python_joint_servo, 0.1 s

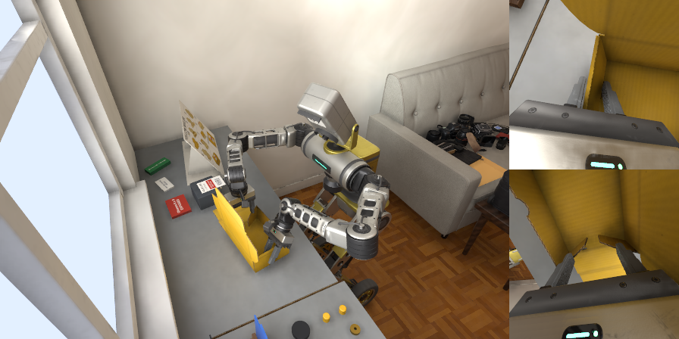R joints 94 19 -82 87 94 -99 -24, 459 -42 79, 0 1 -100, 100 4 0, 77. L joints 106 41 -109 125 59 -83 88, 457 161 35, 56 16 -81, 5 -99 -16, 31. Torso joints 239. Base. Camera 763 790 1000, -32 -71 -62, -88 47 -8
right.servo_j([1.642, 0.331, -1.425, 1.515, 1.633, -1.733, -0.419])
right.gripper.move(0.077)
left.servo_j([1.843, 0.710, -1.904, 2.182, 1.030, -1.451, 1.545])
left.gripper.move(0.031)
torso.move(0.239)
base.move(0.000, 0.000, 0.000)

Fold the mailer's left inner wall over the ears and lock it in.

right.servo_j([1.620, 0.336, -1.446, 1.530, 1.615, -1.716, -0.417])
right.gripper.move(0.078)
left.servo_j([1.843, 0.713, -1.909, 2.177, 1.024, -1.458, 1.541])
left.gripper.move(0.028)
torso.move(0.238)
